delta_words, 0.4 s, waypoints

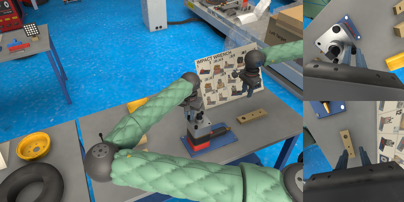R 425 865 973, 0 100 0, -35 0 94, 34. L 104 847 811, 0 100 0, -89 0 45, 15. Camera 1035, -6 67 74, 100 9 0

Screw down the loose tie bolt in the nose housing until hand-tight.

R right 0 tipaway 0 L near 1 ccw 23 open 15
